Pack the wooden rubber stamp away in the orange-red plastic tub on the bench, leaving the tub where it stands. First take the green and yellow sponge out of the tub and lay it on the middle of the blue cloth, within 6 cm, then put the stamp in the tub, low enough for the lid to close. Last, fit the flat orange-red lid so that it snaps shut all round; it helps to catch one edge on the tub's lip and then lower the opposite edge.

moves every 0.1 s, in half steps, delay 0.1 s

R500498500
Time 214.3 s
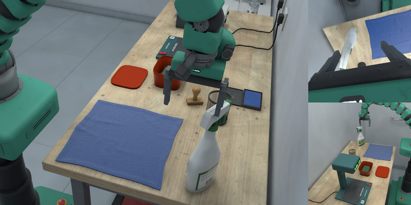C537 R537615403500600500405500530110e482540427

R495486504
R491468508500500500496
R486458530502500499500
R484462558504500499491
R486482585509500498500
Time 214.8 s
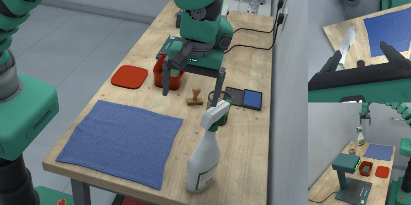C537 R535609408501600501405501530101e480537429

R491508597510500497494
R495526605512500495500
R498534608510500497495
R496530606512500495500
R498530608512500495494
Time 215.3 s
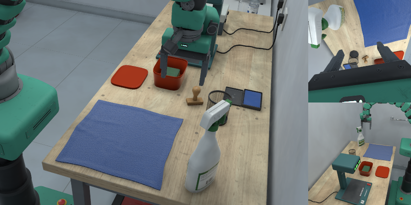C537 R534614434504600509405501530090e475531441

R495534607513500497500
R499532606512498495495
R495532605512498495500e498506549
R496530606512500495494e497508552
R496530606513500497500e499510548
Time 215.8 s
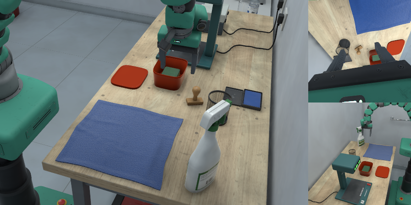C537 R533623462508598519404503529073e474532454

R496530606512500495500
R496530606512500495500
R496532606512500495500
R495532605513500497500
R496532606513500494497
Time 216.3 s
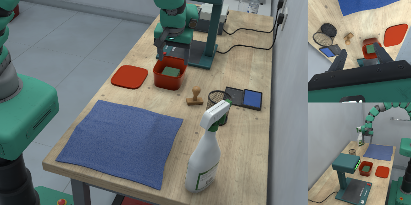C537 R532633492512595529405503530073e475536469

R496532606513500494500
R496532603512500495500
R496536603512500495500
R499540601510498494500
R503552587509498495500e522542550
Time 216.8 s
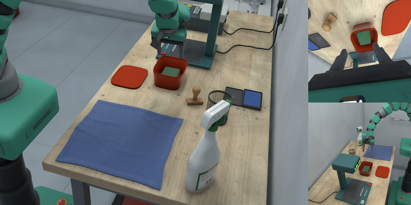C537 R532641517515591538405504530070e477541479

R509566569506500498500
R508568546
R507552526503500497500
R506528510
hold
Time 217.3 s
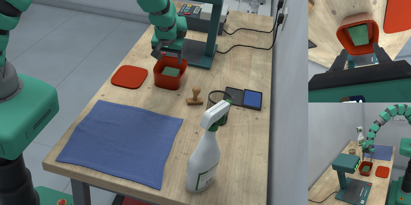C537 R533656531517590541405504530070e483553489

hold
R500498500
hold
R501510504
R502526509
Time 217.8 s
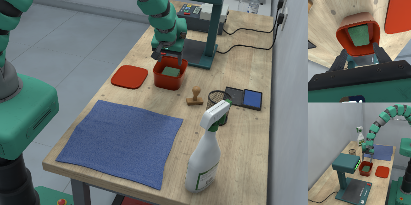C537 R534657531517589541405505530070e484554489

R503550516498500501500
R507566520
R508568519
R506558516
R505544512
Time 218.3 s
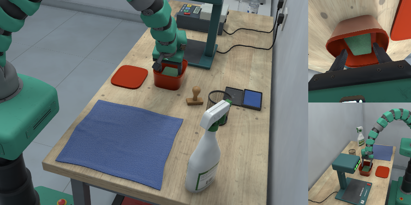C537 R535672535516590541405504530070e490565492

R503530510
R502516506
R501506502
R500500500
R499498498500500500474
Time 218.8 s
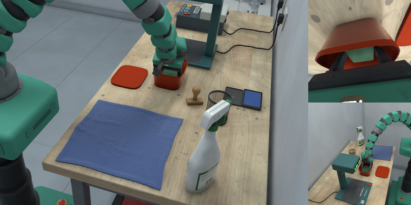C537 R536679537517590541405504530070e493571494

hold
R500500500
hold
hold
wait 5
R498484494
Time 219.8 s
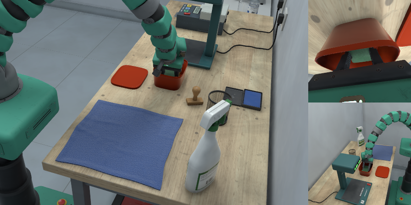C537 R536679537517590541405504530045e493571494

R495464491
R497438490
R499422493
R500414494
R499418498500500500500
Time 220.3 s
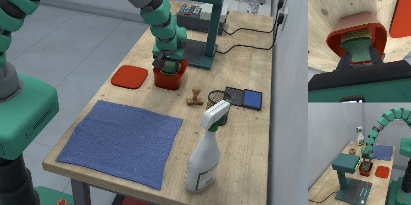C537 R535666535517590541405505530045e489563493

R500436500
R502454499
R500480500
hold
hold
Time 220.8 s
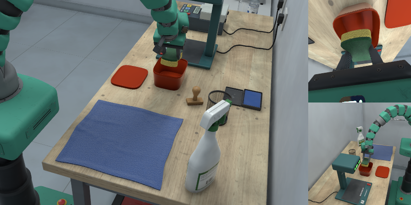C537 R535654535517590540405505530045e484553492

R499498498
hold
hold
R499498498
R499496498
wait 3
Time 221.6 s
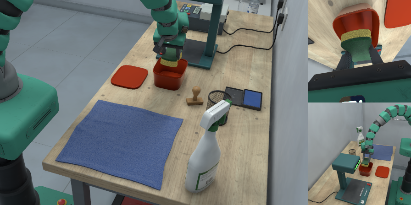C537 R535654535517590541405505530045e484553492

R492494481e492492491
R482488458
R471484430500504500500
R464482412500508500500
R459486400500518500500
R460490395500526500500
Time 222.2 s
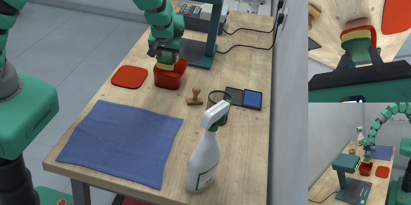C537 R529652523518590540406505533045e479548482

R458496396498530501500
R458498393498532501500
R458500393498534501500
R460498395498534501500
R459498390497536503500
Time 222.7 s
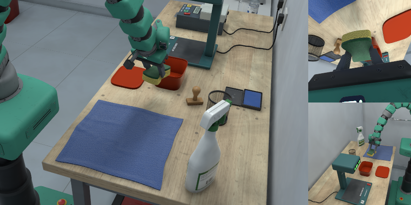C537 R519651496529589535417505556045e467543461

R460498392497534503500
R460496392498534501500
R457500392498534501500
R458510393498534501500
R462522398498530501500
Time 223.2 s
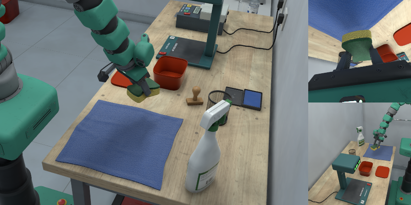C537 R507651469537589525438504578045e453541444

R464550412498522501500
R471572430497514500500
R482584452
R487584466498504501500
R491564484
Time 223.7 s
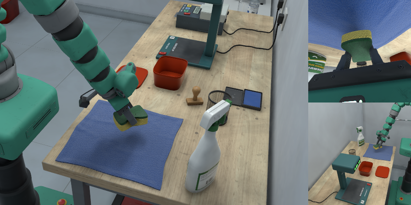C537 R499666449541589518452504588045e449553423

R495544494498500501535e513550473
R499520498
hold
hold
hold
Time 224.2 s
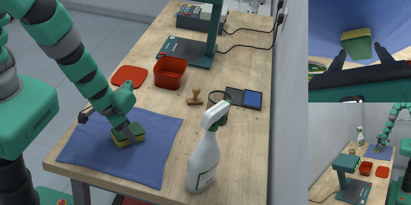C537 R498676446541589518452504588080e451564416

hold
hold
R496476498
R496450498
R501420504499494498500
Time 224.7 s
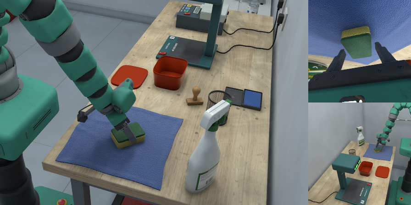C537 R498673446541590518452504588080e450562417

R513410515499486498494
R535426531496476495500
R558454545495466494489
R570474554495460494500
R568478555495458494496
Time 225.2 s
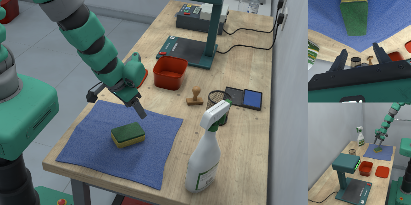C537 R506656453540589522437509577069e449546430

R568480555495460494500
R567482553496462493495
R570482554495460491500
R568482552495460491496
R570482554495460491500e554508535
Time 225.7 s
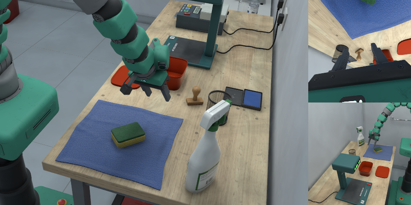C537 R523652467535589530414517549056e463545439

R567482553496460493500e554510535
R568480555496460493500e556514534
R568482552496460493500
R568482552495460491500
R568486552495462491500
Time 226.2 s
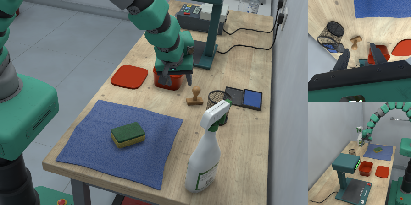C537 R541647480527589537404523516056e477548449

R565504555493464492500
R560520554495468494500
R540534540499480496500
R522536523
R505526509
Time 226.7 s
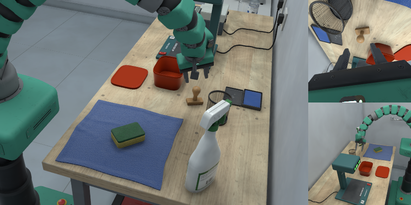C537 R555651492521589540404527490056e491556459

hold
hold
hold
R501512507
R505526515
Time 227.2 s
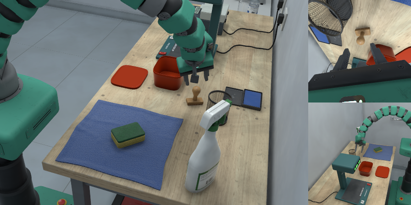C537 R555654493522589540404528490056e493559460

R508544525
R510552531500498500500
R511550528
R510542521
R507532515
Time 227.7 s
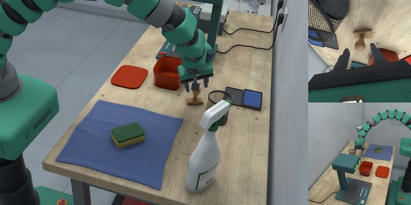C537 R558667500521589540404527489056e498569466

R508524512
R505510506
hold
hold
R500496500500500500470
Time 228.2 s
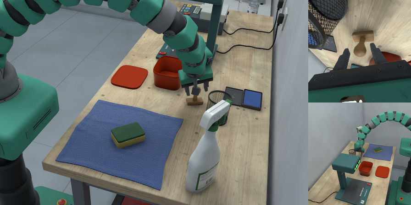C537 R559670501521589540404528489056e500572467

hold
hold
hold
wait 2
R499478498
R499456498
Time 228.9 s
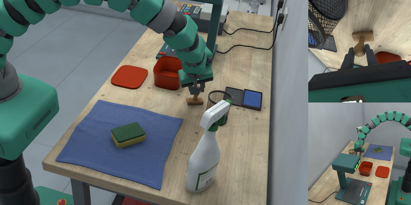C537 R559670501521589540404527489029e499571467

R500426500
R498410504501502502500
R489410520508508503500
R480424541515516505500
R472450556521522506500
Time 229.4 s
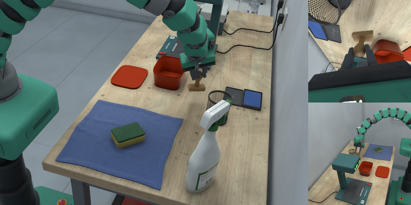C537 R558653503522588541404527492029e495560467

R468476561522524507500
R465494564526526509500
R468494564525526508500e480500507
R466496561525526508500
R467498563523526509500
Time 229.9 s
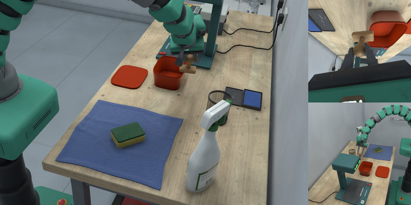C537 R550646519527580553404520519029e488556468

R467498563525524508500
R467496563525524508500
R470494557524524506500
R470496554522522507500
R478498542518518506500
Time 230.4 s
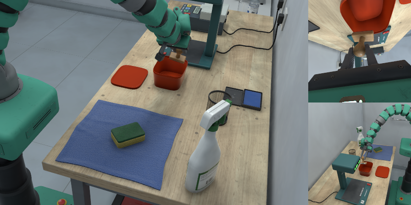C537 R541646537536568563411506545029e481561468

R487496527511512504500
R492498515
R495498504501502502500
hold
hold
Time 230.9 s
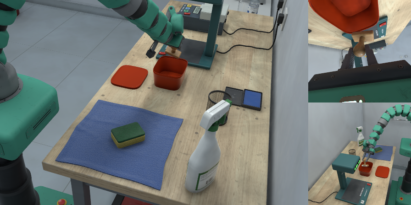C537 R539646542539565565415500552029e480563468

R500520500
R500546500502500499500
R500574500
R499586498500502497500
R500576500499502498500
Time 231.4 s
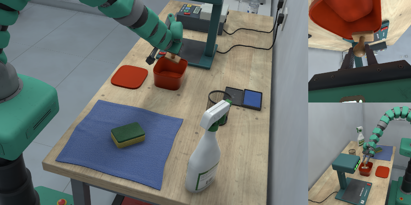C537 R539654542540564566414500552029e482572466

R499552498
R494532487493500504500
R489520478487500509500
R485516473479500513500
R484522472476500515500
